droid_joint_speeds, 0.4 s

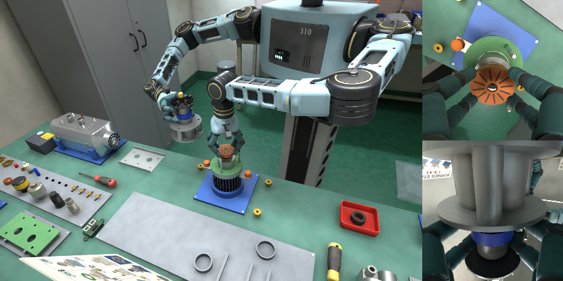R joints 62 70 -89 94 2 61 -28, 461 -172 285, 10 99 0, -99 10 0, 41, tips 18 -29 130, 19 28 130, -19 25 130, -19 -26 130. L joints 85 14 -96 95 -95 83 45, 417 -22 187, 0 0 -100, 81 -59 0, 36, tips 20 26 130, 19 -27 131, -19 -27 131, -19 26 131. Torso joints 785. Base. Camera 825 423 693, -49 -62 -61, -75 66 -8

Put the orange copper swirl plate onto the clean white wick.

[0.00, 0.00, 0.00, 0.00, 0.00, 0.00, 0.00, 0.77, 0.000, 0.000, 0.000, 0.000, 0.000, 0.000, 0.000, 0.000, 0.000, 0.000, 0.000, 0.000, -0.07, -0.02, -0.06, -0.05, -0.07, -0.07, -0.02, 0.81, 0.000, 0.000, 0.000, 0.000, -0.002, 0.000, 0.000, -0.003, 0.000, 0.000, 0.002, 0.000, 0.000, 0.000, 0.000, 0.000]
